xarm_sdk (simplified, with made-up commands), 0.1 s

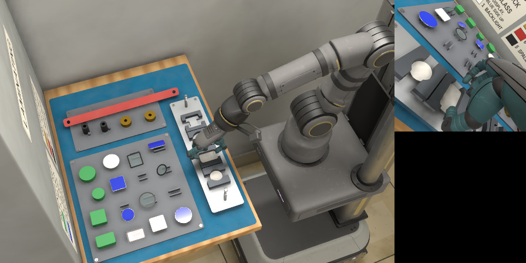R 370 23 851, 0 0 -100, 100 0 0, 29, tips 13 11 91, 13 68 91, 5 36 62. Base. Camera 614 655 1980, -18 -52 -83, -94 33 0
arm.set_servo_cartesian([369.8, 23.3, 850.5, 179.9, -0.1, 89.9])
arm.set_gripper_position(303)
arm.move_thumb(12.9, 10.8, 90.7)
arm.move_index(13.3, 67.8, 91.3)
arm.move_middle(5.4, 36.4, 62.3)
base.move(0.0, 0.0, 0.0)

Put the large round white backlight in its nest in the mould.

arm.set_servo_cartesian([415.6, 8.5, 863.5, 179.9, -0.1, 89.9])
arm.set_gripper_position(314)
arm.move_thumb(13.1, 10.7, 90.7)
arm.move_index(13.3, 68.0, 91.3)
arm.move_middle(5.4, 36.5, 61.8)
base.move(0.1, -0.2, 0.0)
